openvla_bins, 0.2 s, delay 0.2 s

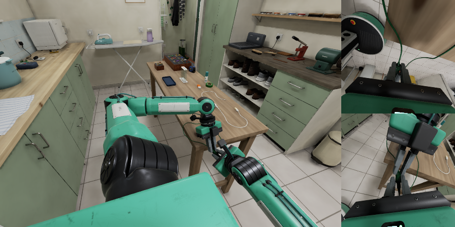R 205 180 644, -14 2 99, 71 -70 11, 17. L 193 163 674, 22 95 22, 89 -29 36, 13. Camera 566, 0 -80 -60

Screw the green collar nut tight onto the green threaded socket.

130 127 129 93 103 192 0 128 128 128 128 128 128 0
